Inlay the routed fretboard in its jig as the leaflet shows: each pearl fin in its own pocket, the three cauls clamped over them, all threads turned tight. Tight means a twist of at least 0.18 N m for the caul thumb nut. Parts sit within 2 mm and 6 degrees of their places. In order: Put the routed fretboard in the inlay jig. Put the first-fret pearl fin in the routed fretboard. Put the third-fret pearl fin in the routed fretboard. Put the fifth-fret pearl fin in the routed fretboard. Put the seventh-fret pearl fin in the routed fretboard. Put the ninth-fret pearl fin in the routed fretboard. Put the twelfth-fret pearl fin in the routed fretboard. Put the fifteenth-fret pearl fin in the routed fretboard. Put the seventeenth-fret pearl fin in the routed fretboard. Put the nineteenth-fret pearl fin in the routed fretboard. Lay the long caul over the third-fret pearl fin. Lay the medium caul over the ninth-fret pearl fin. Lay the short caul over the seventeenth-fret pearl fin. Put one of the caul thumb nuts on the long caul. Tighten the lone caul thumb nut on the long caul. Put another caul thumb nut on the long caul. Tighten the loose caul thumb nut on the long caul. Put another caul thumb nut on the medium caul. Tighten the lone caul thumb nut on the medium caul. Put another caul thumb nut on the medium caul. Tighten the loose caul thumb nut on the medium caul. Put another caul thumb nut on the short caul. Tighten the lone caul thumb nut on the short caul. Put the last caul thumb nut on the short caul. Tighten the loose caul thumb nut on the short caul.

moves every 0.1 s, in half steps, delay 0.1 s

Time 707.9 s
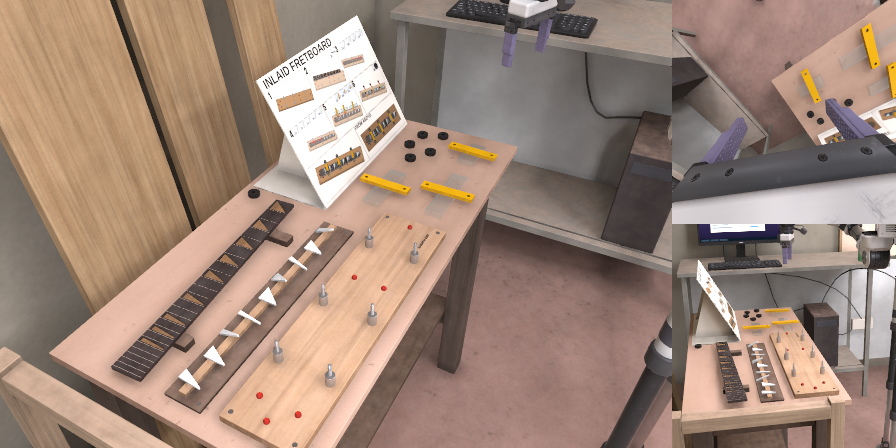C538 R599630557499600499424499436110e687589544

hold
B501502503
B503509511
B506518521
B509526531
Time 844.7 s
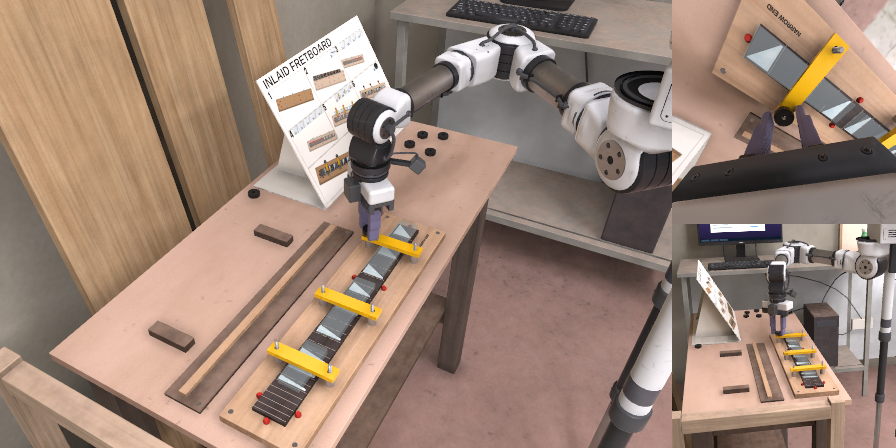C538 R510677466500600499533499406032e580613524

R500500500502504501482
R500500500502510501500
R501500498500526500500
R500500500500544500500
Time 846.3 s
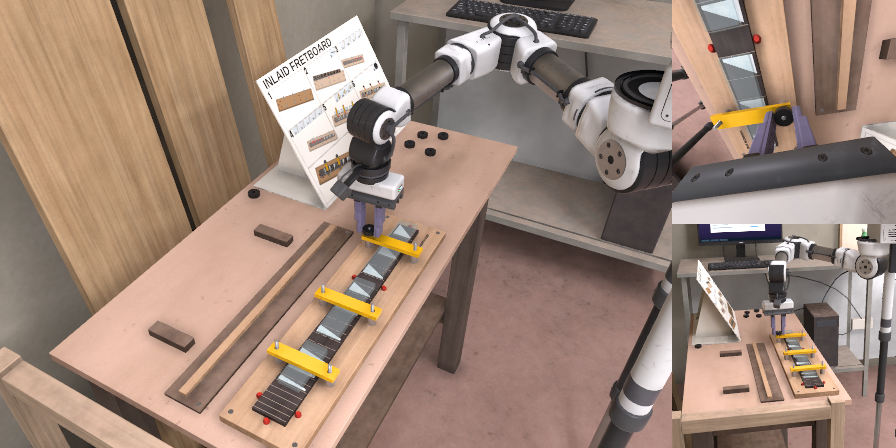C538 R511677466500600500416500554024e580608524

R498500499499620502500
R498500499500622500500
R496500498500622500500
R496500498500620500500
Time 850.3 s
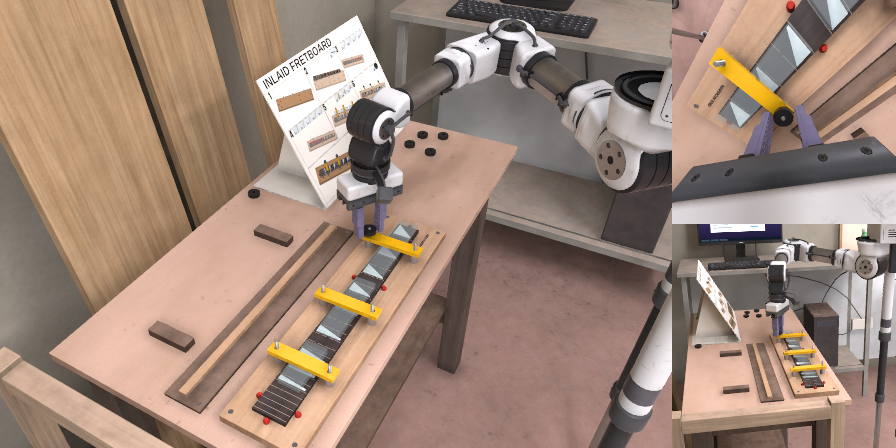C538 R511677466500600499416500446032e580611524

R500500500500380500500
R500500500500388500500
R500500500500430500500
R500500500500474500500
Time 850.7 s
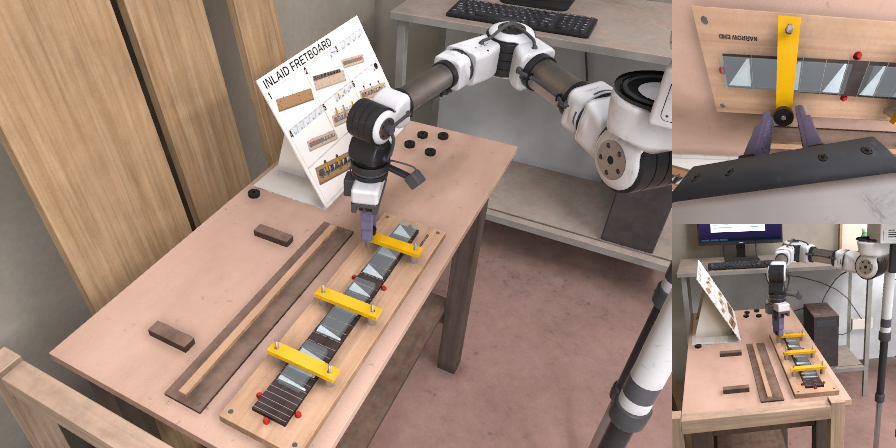C538 R510677466500600499483499401032e580612524

hold
hold
R500500500500506500482
R500500500500512500500
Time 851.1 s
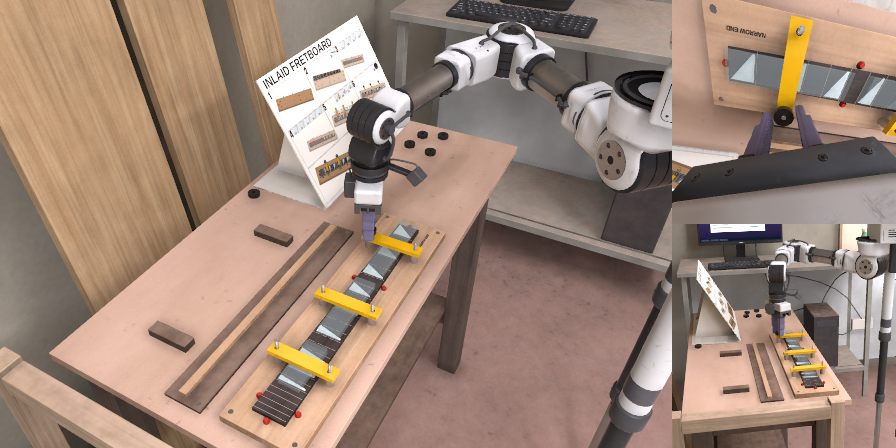C538 R510677466500600499488499401032e580612524

R500500500500524500500
R500500500500542500500
R501500498500576500500
R501500498500606500500e500498500
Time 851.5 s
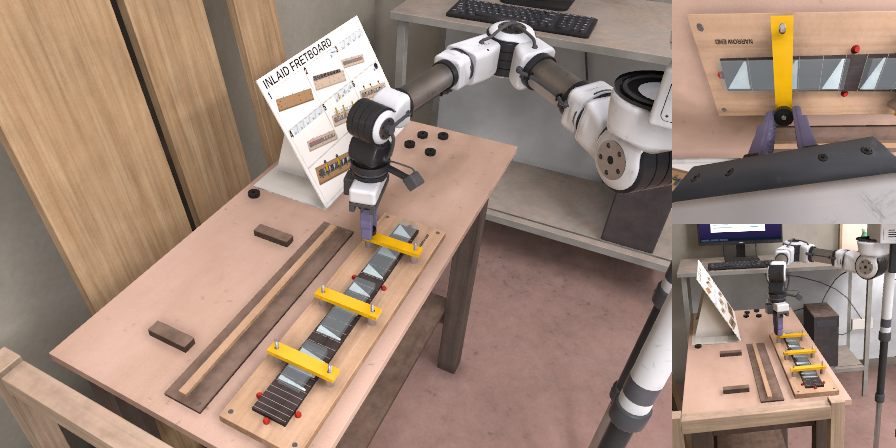C538 R510677466500600499463499407024e580612524

R501500498500618500500
R501500498500620500500
R501500498500620500500
R499500497500620500500
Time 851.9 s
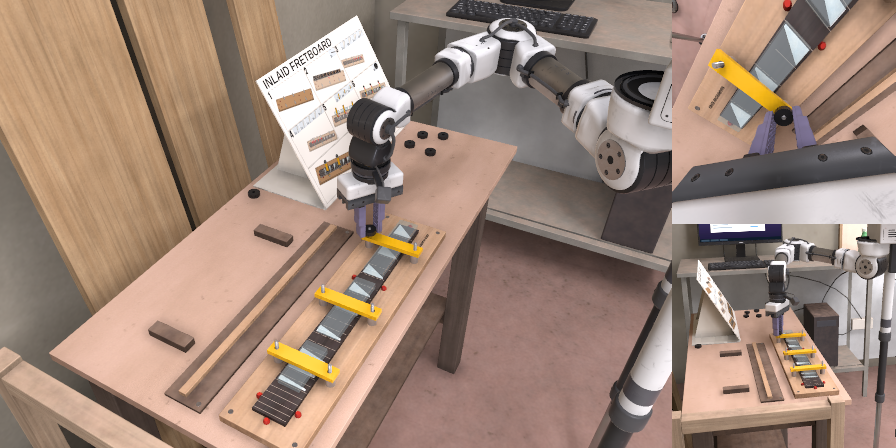C538 R511677466500600500405500469024e580610524

R499500497500620500500
R499500497500620500500
R499500497499620502500e502498501
R499500497499620502500
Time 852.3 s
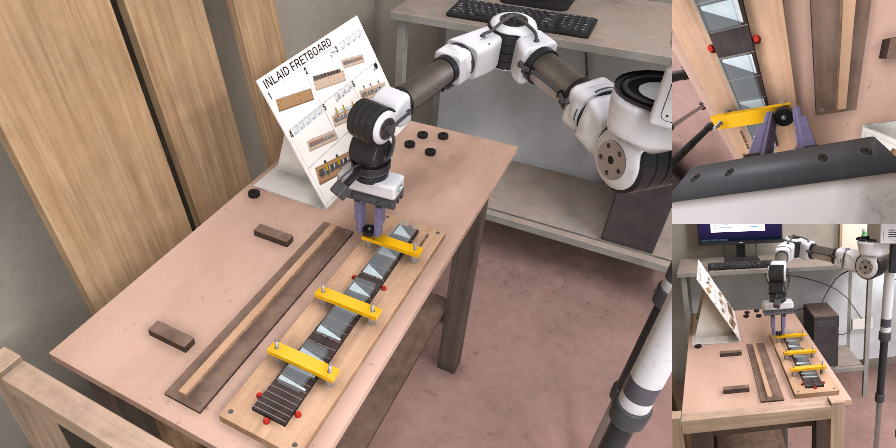C538 R511677466500600500416500555024e580607524

R498500499500620500500
R498500499500620500500
R498500499500620500500
R498500499499620502500
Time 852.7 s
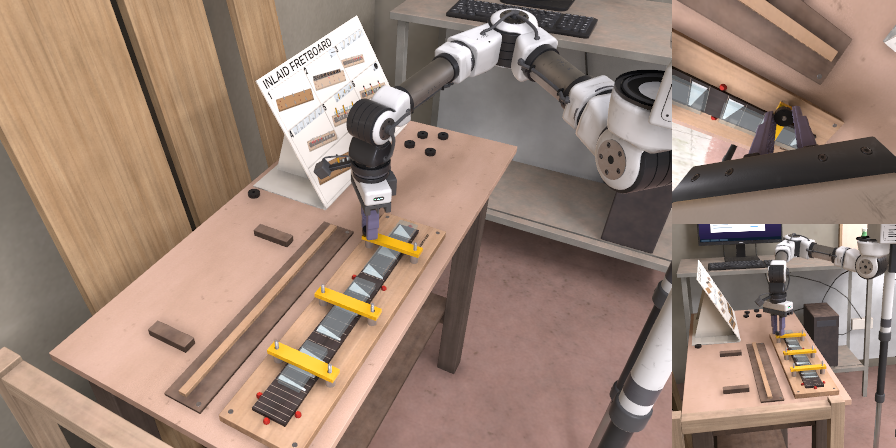C538 R511677466500600499491501600024e580606523

R500500500500620500500
R500500500500620500500
R500500500500620500500
R500500500500620500500
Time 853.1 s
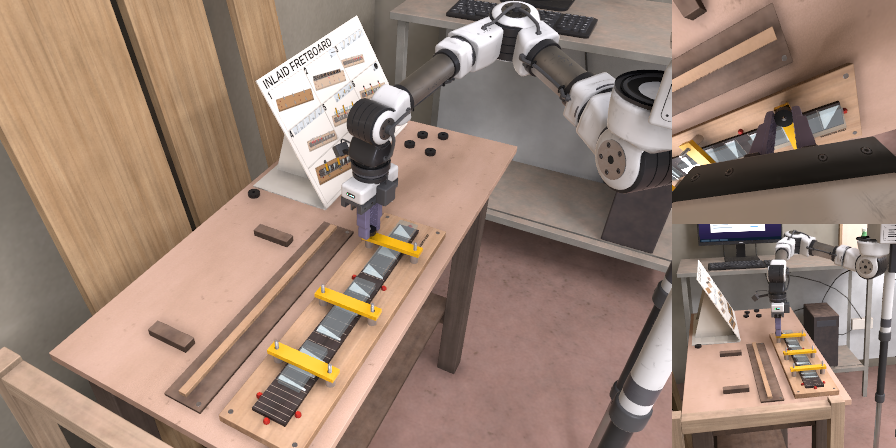C538 R511677466500600499572501569023e580602523

R500500500500620500500
R500500500500620500500
R500500500500622500500e498486495
R500500500500614500500
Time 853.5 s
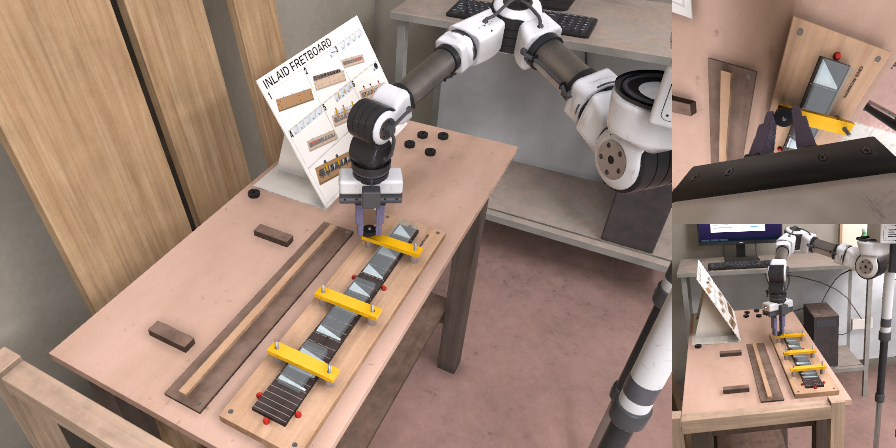C538 R511677466500600499599500487023e580598522

R500500500500570500500
R498500499500524500500
R498500499500504500500
hold
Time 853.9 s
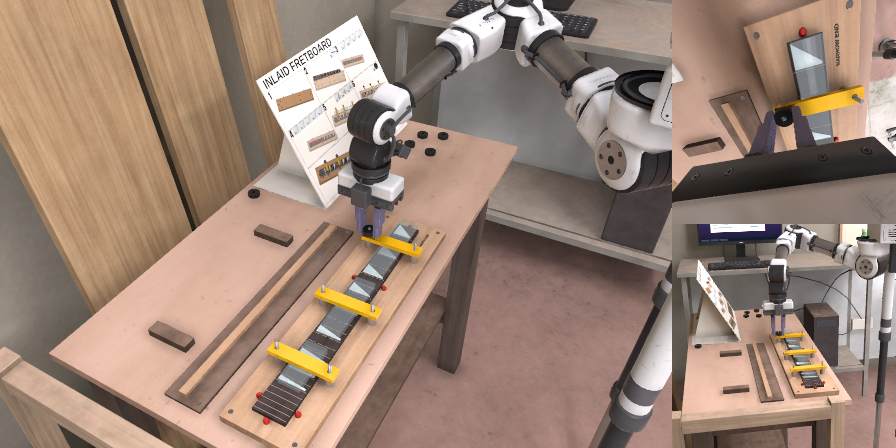C538 R511677466500600499585500447023e580596521

R500500500500500500510
R500500500500500500509
hold
hold
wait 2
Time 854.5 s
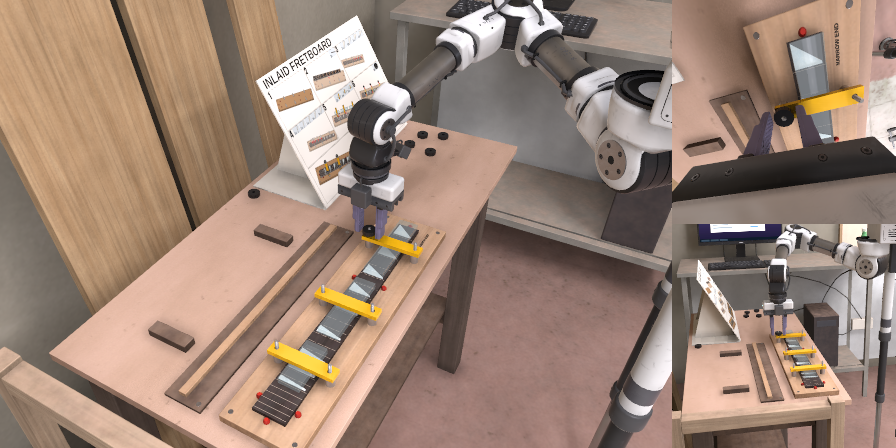C538 R511677466500600500585500447033e580596521

R500500500500492500500
R500500500500452500500
R500500500500410500500
R500500500500390500500
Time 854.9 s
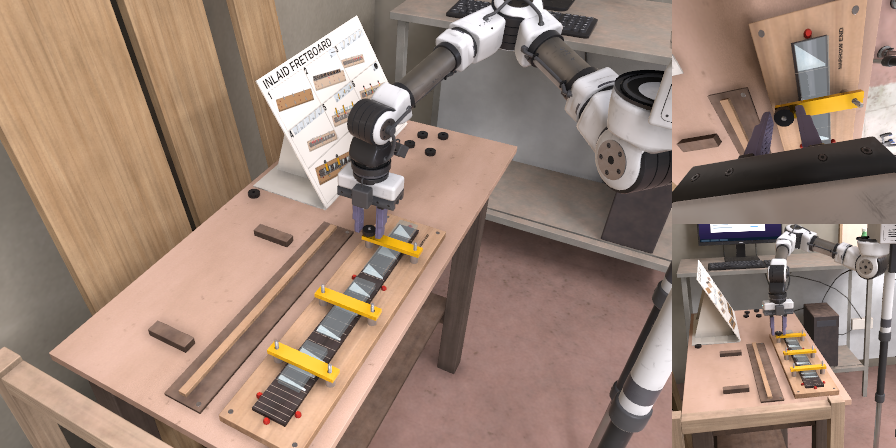C538 R511677466500600499592500460032e580596521

R500500500500386500500
R500502500500384500500
R500502500500384500500
R500500500500384500500e500522504
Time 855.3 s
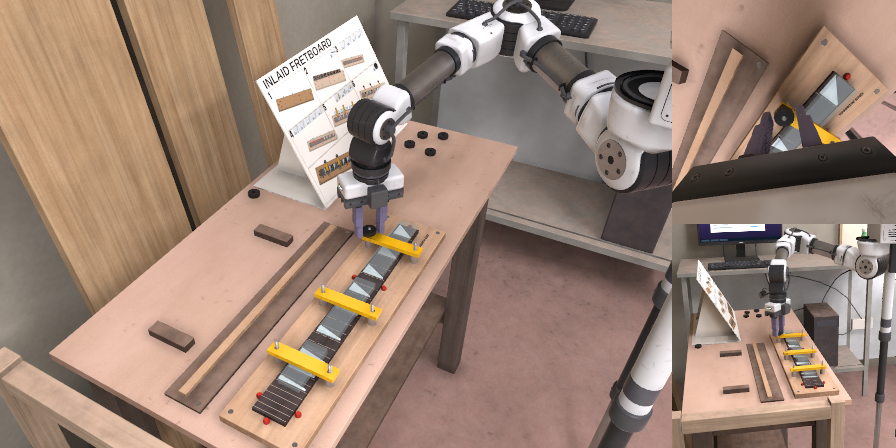C538 R511677466500600499591501541032e580600522

R500498500500386500500
R500500500500386500500
R500500500500386500500
R500500500500384500500
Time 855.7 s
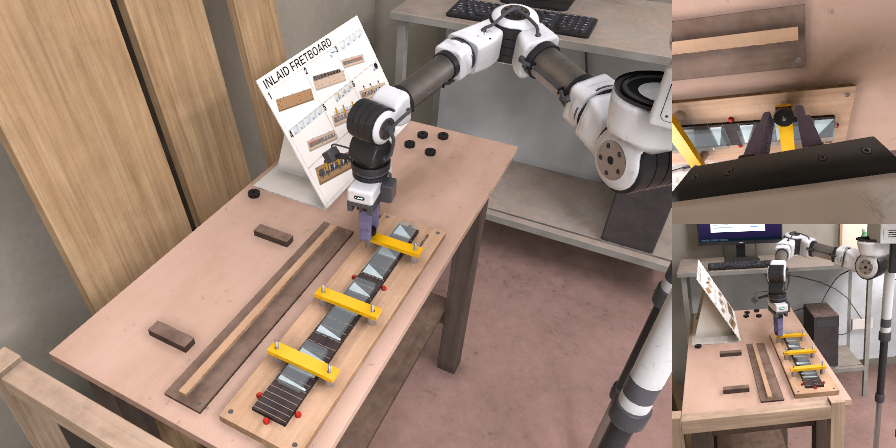C538 R511677466500600499528501596032e580604523

R500500500500384500500
R498500499499386502500
R498500499499386502500
R500500500500384500500
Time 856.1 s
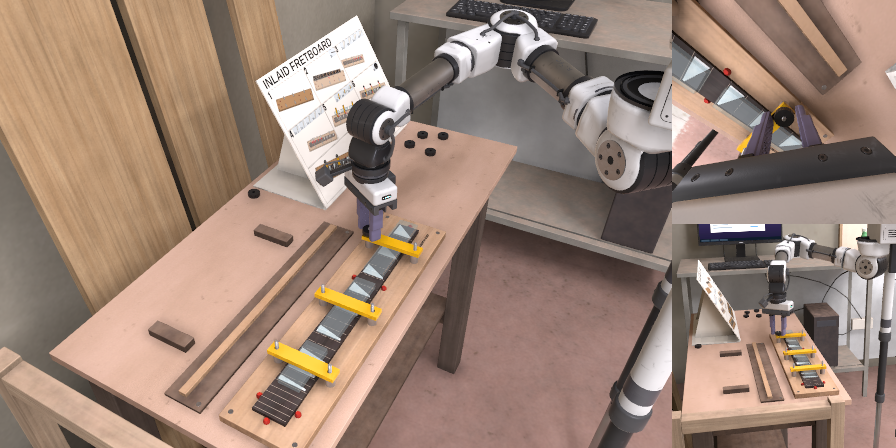C538 R510677466500600499446501584032e580606523

R502500501500384500500
R500500500500386500500
R500500500500386500500
R500500500500384500500e499516502
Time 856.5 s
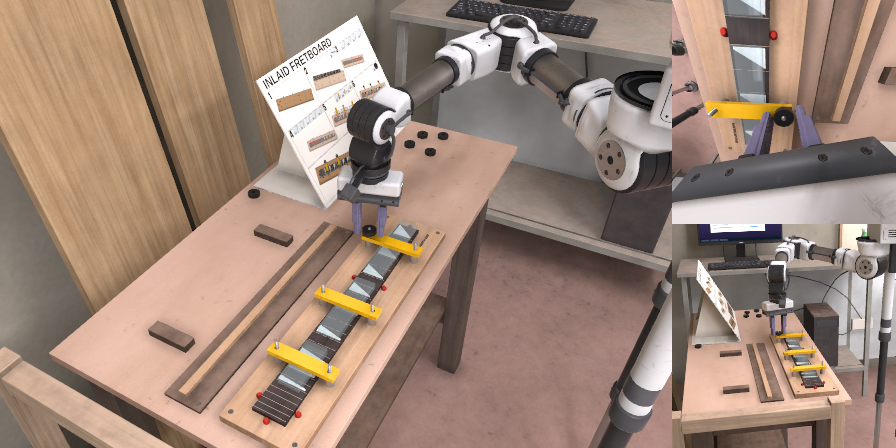C538 R511677466500600499401500513032e580609524

R500500500500392500500
R500500500500434500500
R500500500500476500500
hold
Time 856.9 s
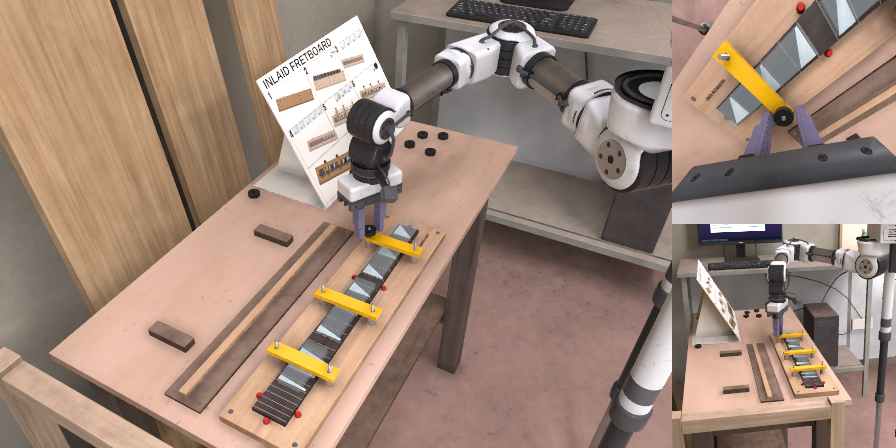C538 R511677466500600499416500445032e580611524

hold
R500500500500500500482
hold
hold
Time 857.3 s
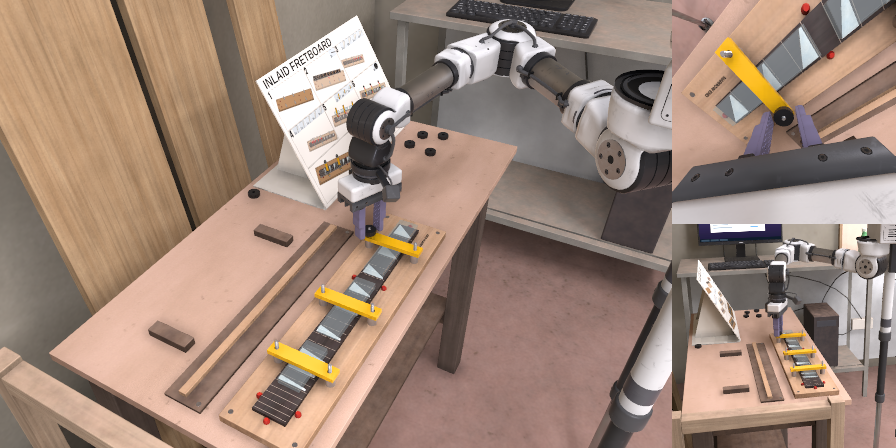C538 R511677466500600499418500443031e580611524

hold
R498500499500510500500
R498500499500548500500
R498502499500590500500
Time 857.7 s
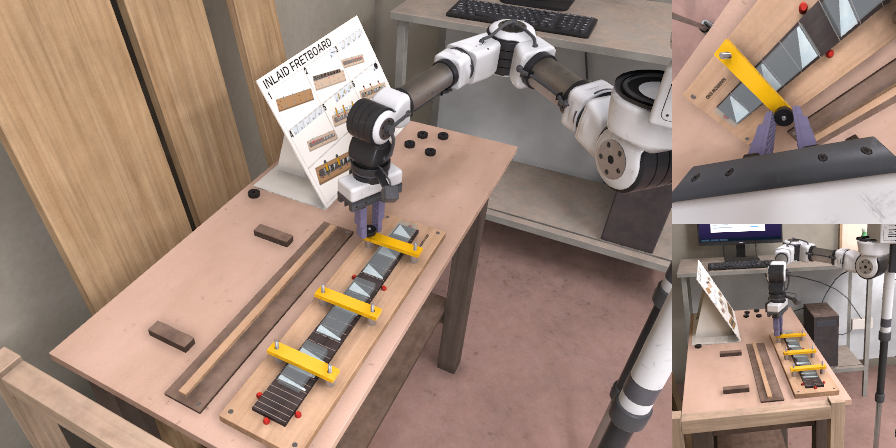C538 R511677466500600499414500449025e580611524

R498502499500612500500
R498502499500616500500
R498502499500616500500
R498502499500616500500e500496500
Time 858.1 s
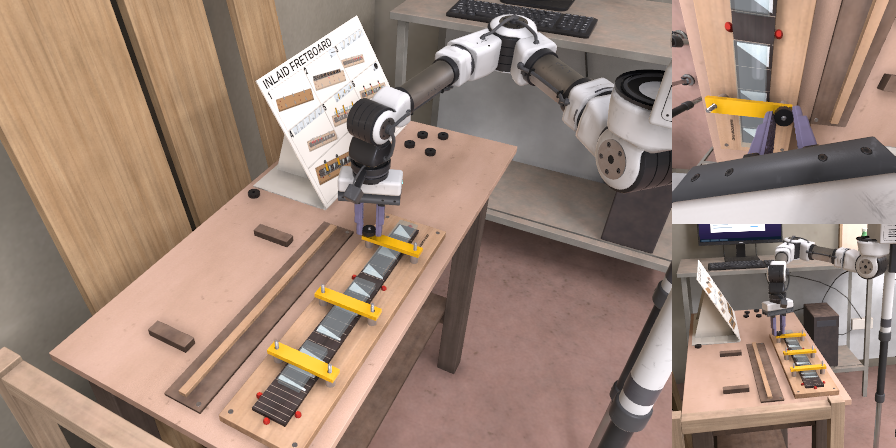C538 R511677466500600499404500528025e580609524

R498502499500616500500
R498502499500616500500
R498502499500616500500
R498502499500616500500
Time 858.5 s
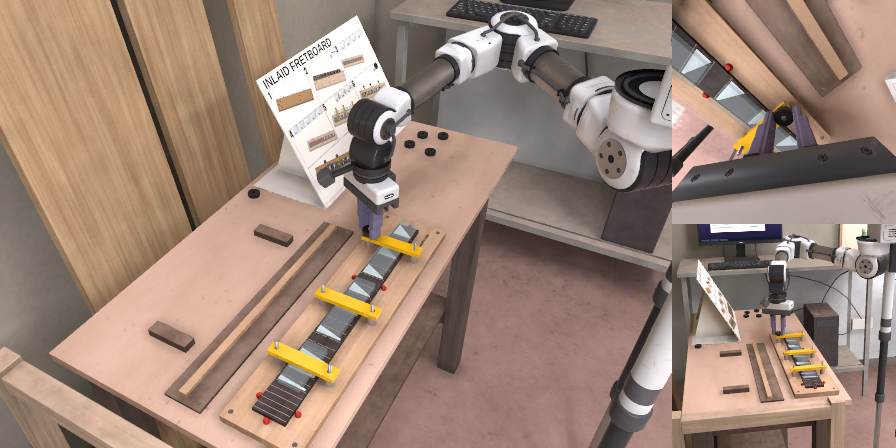C538 R511677466500600499458501591025e580607524

R498502499500616500500
R498502499500616500500
R498502499500616500500
R498502499500616500500
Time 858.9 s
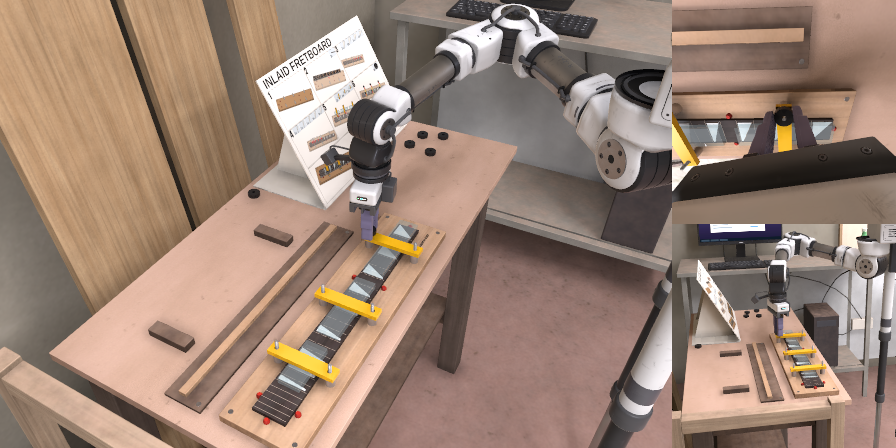C538 R511677466500600499541501591025e580604523

R500500500500616500500
R501500498500616500500
R501500498500616500500e501492498
R498500499500616500500
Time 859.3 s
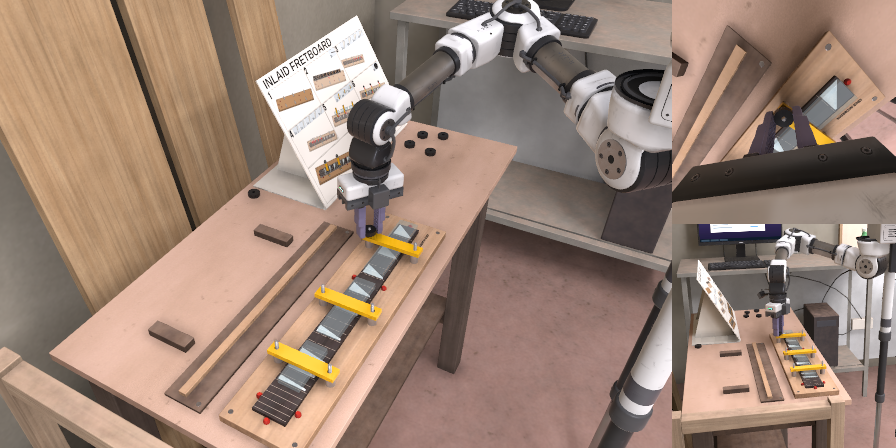C538 R511677466500600500596500528025e580600522

R499500502500618500500
R500500500500610500500
R498500499500568500500
R500500500500526500500
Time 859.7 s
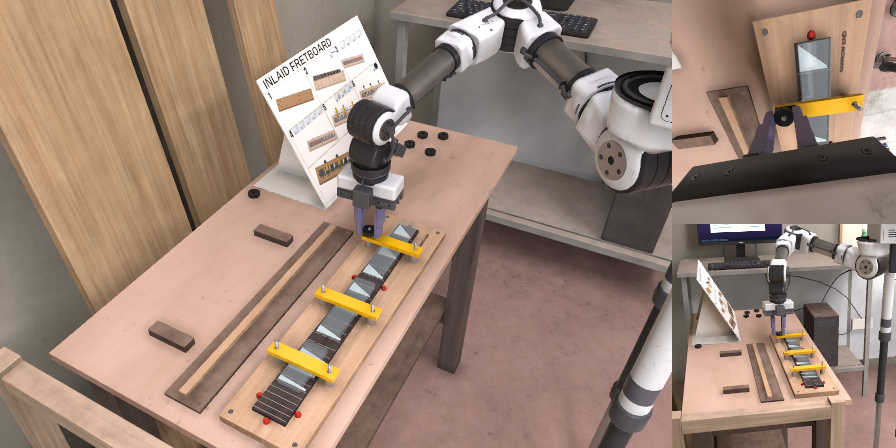C538 R511677466500600500587500451025e579597521

hold
hold
R500500500500502500514
hold
hold
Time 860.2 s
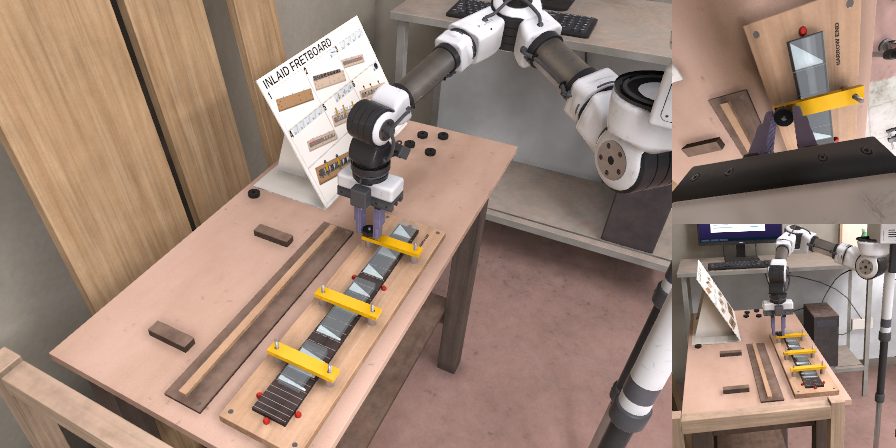C538 R510677466500600500585500447025e579596521

hold
hold
hold
R507494514500494500500
R517490533500484500500
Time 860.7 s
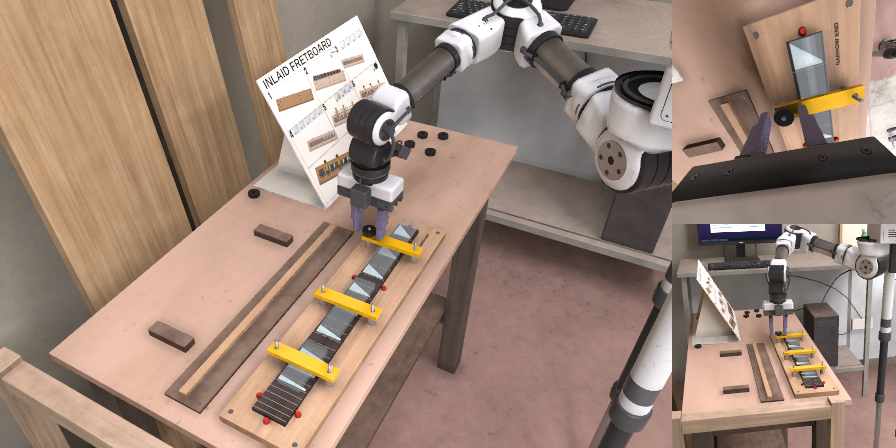C538 R511677466500600500585500447039e579596521

R532492563500466500500
R545498590500450500500
R552500606500442500500
R554500611500440500500
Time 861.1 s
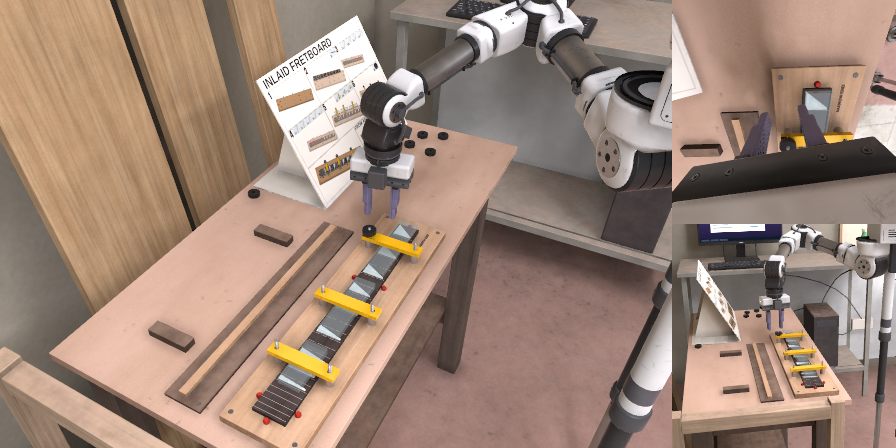C538 R518675482500600500596500473039e592596525

R556500612500440500500
R555500613500440500500
R555500613501440498500e586518501
R556500612501440498500e577520497
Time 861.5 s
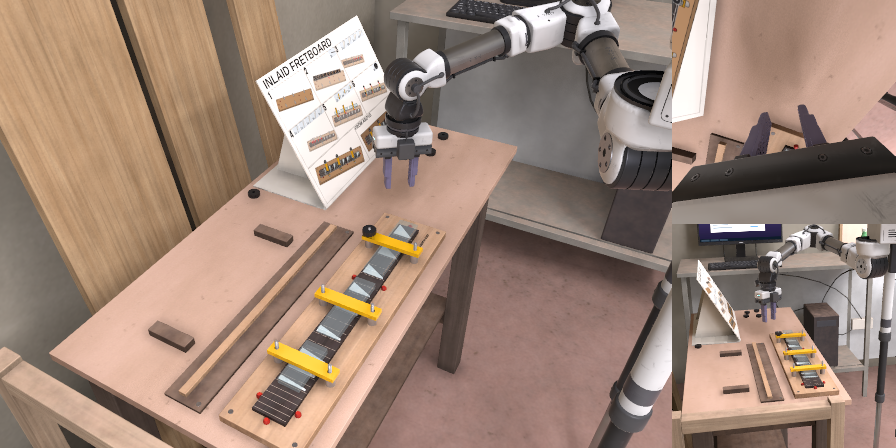C538 R530675507499600499598501518039e614599528

R554500611500440500500e570518494
R554500611500440500500e560516492
R555500613502440501500e551514491
R556502612502440501500e544520492
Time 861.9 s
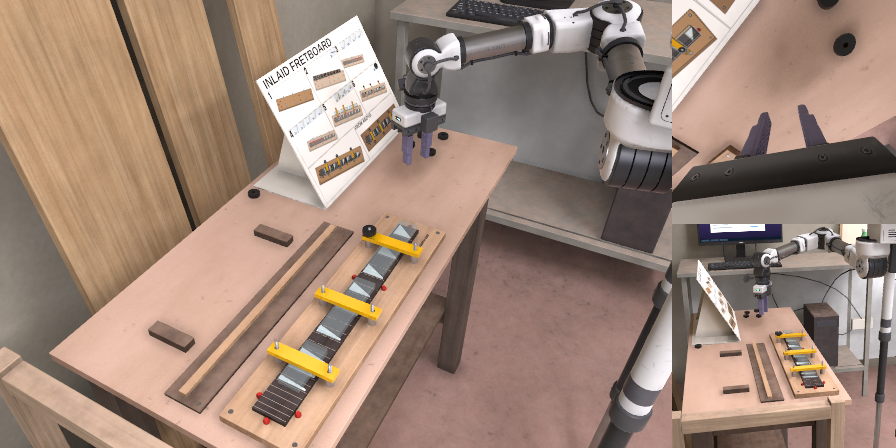C538 R541675531500600499581501558039e629603527

R552512606503440499500
R545524594503444499500
R529534562500456500500
R514534529500468500500
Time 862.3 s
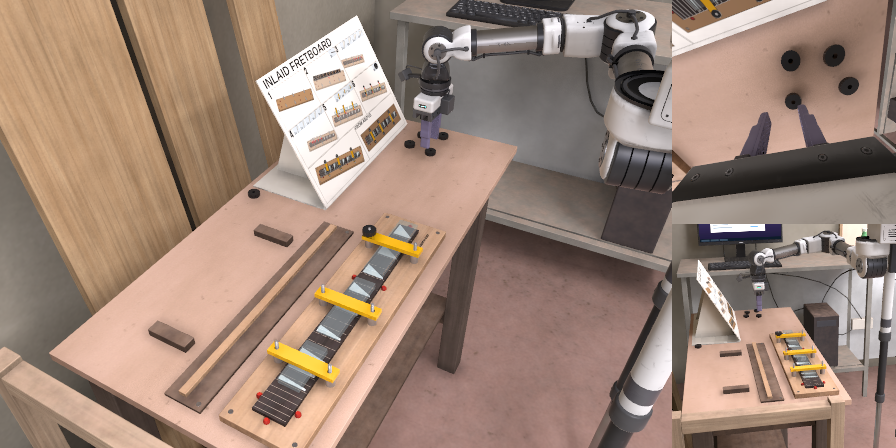C538 R551679553500600500551501586039e637608526

R503522508
hold
hold
hold
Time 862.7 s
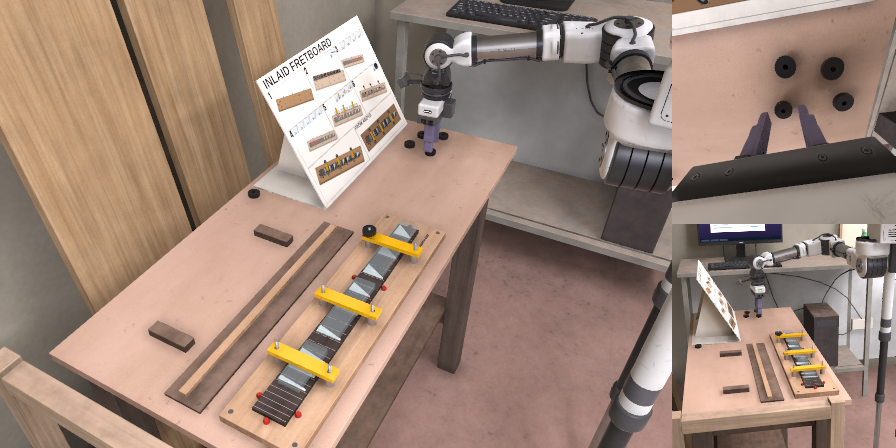C538 R552683555500600499542501591039e637611526

R500500500500498500500
hold
R500500500500500500500
hold
R500502500
R500510500
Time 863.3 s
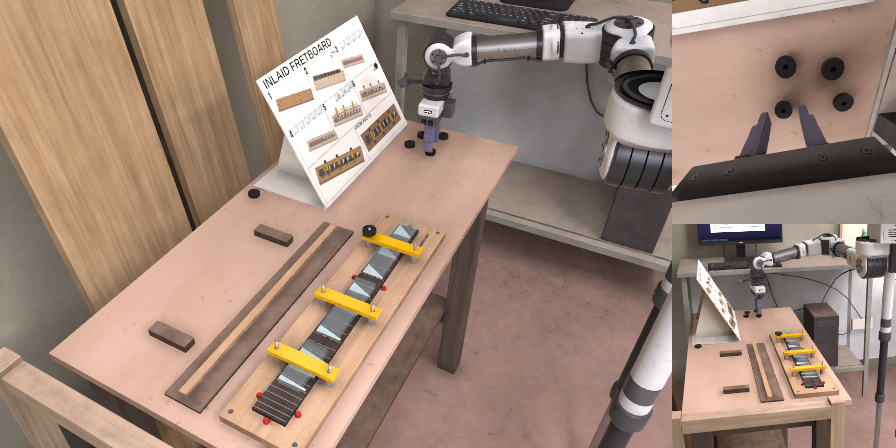C538 R552683555500600500541501591039e637611526

R500520500
R501524498
R501522498
R501514498
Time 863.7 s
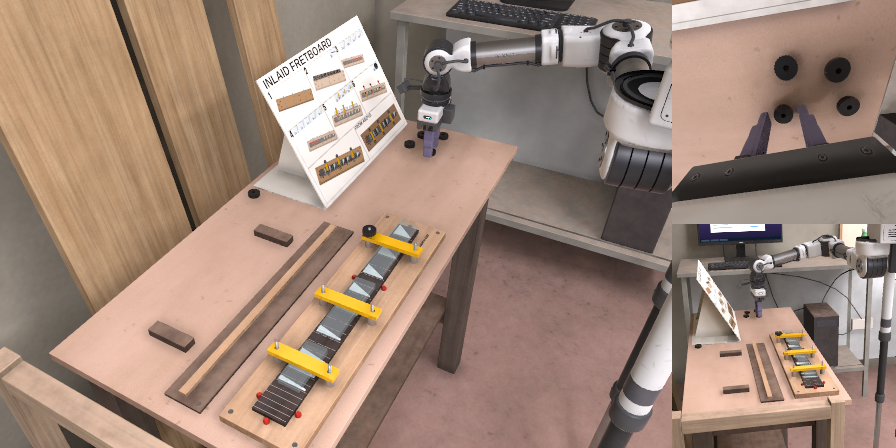C538 R552687555500600500541500591039e637613527

hold
hold
hold
R500500500500500500461
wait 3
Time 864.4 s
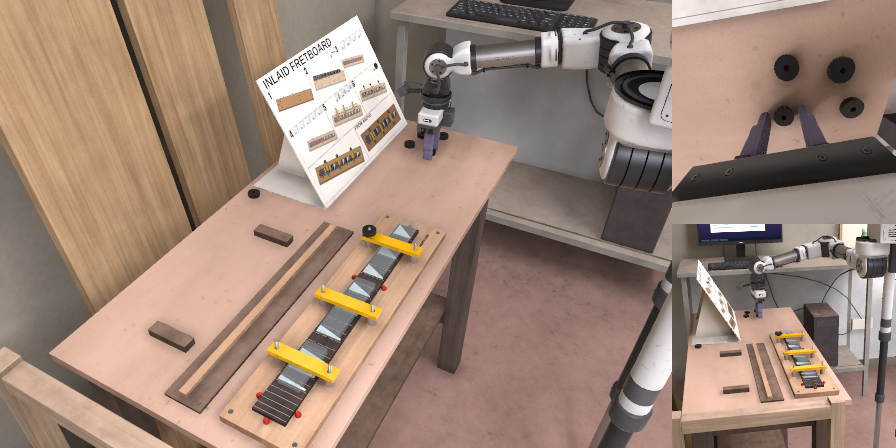C538 R552688554500600500541501591039e637614527

hold
hold
R500494500
R500482500
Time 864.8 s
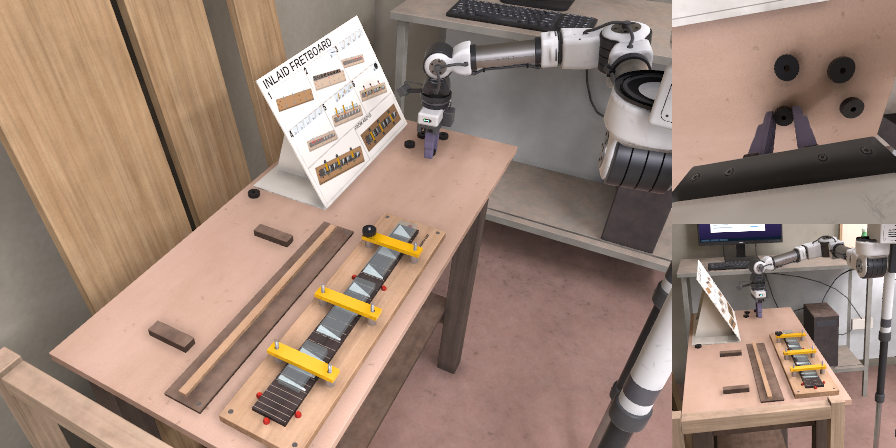C538 R552688554500600500541501591025e637614527

R497464492500474500500
R494444478500428500500
R490438457500398500500
R484444433500388500500
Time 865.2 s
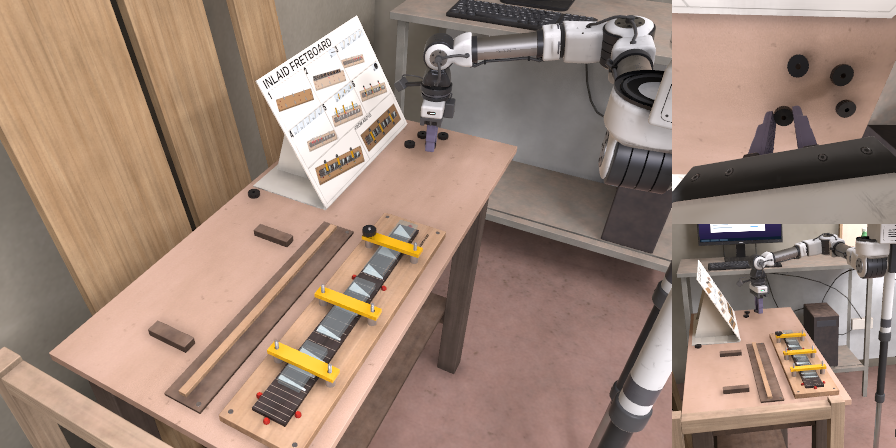C538 R552681552500600500518500598025e638610526

R481458414498386499500
R478472407499388497500
R478484402498388499500
R478490402498386499500e484510507
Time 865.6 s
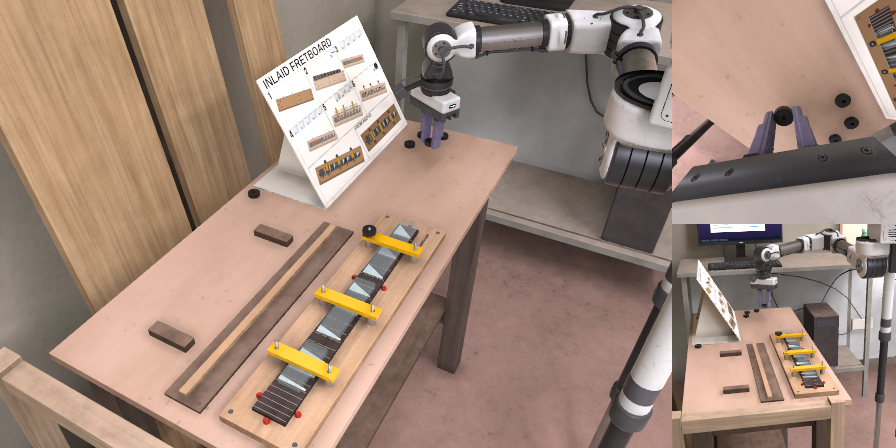C538 R548671535500600500438500579025e638606526

R478494402498386499500
R476500399498388499500
R476500399500388500500
R478500402500386500500
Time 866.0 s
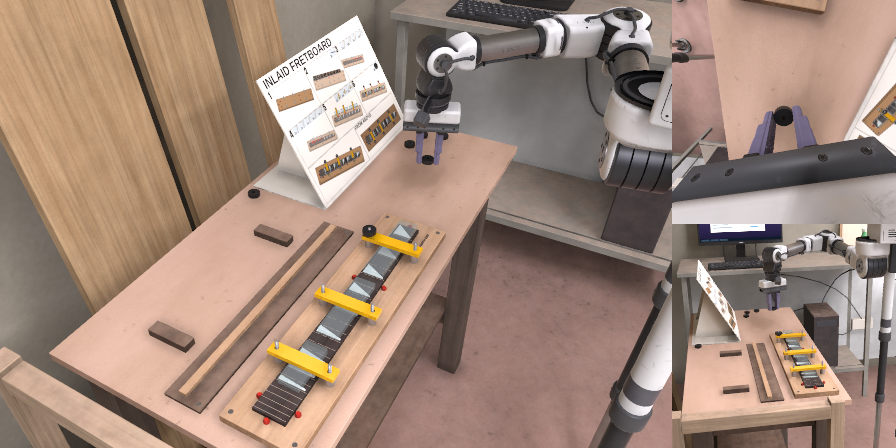C538 R544670514500600500400500505025e633607527

R478500402498386499500
R476502401498388499500
R476502401498388499500
R478500402498388499500
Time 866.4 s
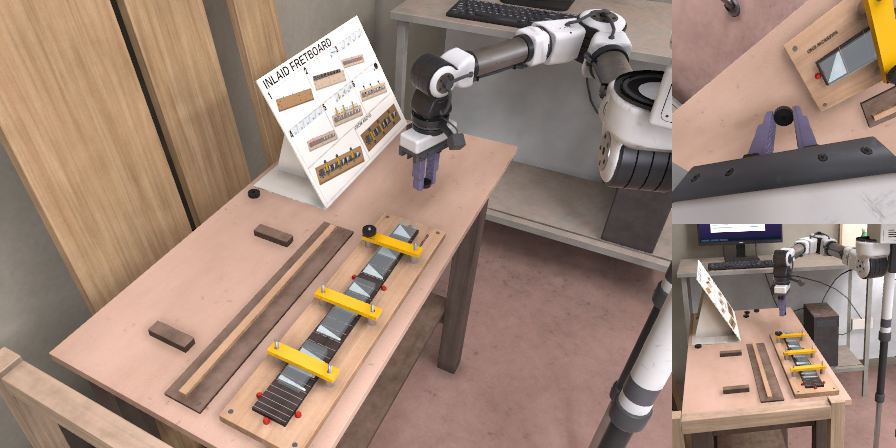C538 R539670492500600500430500428025e621609529

R478500402500388500500
R476500401500388500500
R478500407498386499500
R479500414498386499500
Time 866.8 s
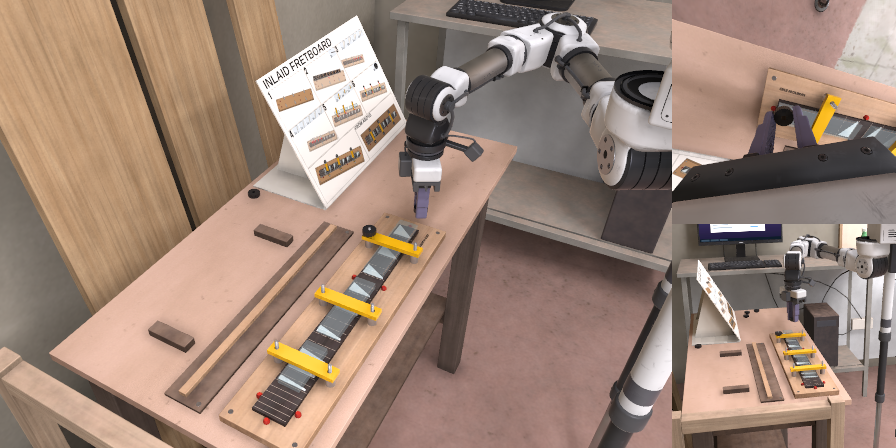C538 R534670470500600500508500400025e603610529

R484504433500410500500
R491508459500448500500
R497508481500478500500e480512496
R499504493499492502500
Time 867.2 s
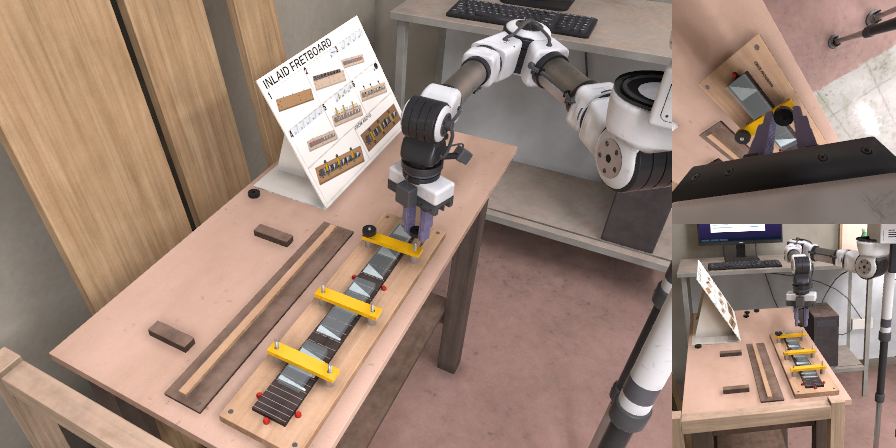C538 R531671456500600500567500425025e587612527

hold
hold
R500500500
hold
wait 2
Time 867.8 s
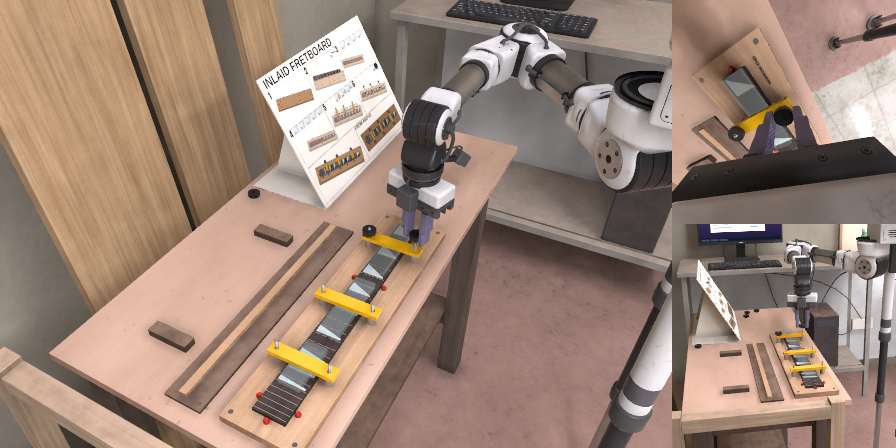C538 R531671455500600500569500428025e587613526

R499506497
R498512495498500499500
R497516497
R498516499
R500518500
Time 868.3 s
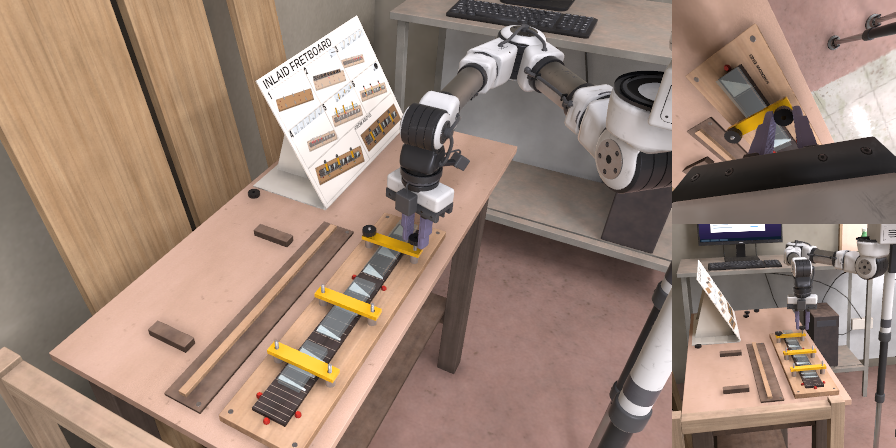C538 R531673454500600499569499428025e586615526

R500518500500508500500
R500510500500550500500
R500504500500594500500
R500504500500616500500
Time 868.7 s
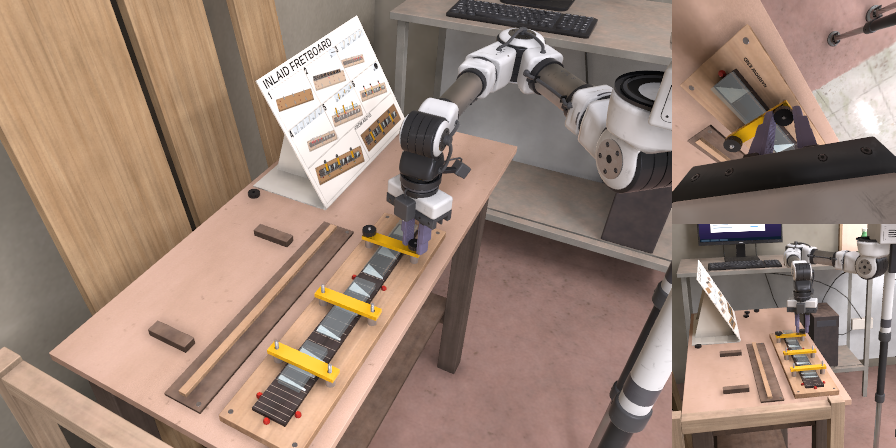C538 R531676454500600499557499418025e586616526

R500504500500620500500e500502500
R501504498500620500500
R501504498500620500500
R499504497500622500500
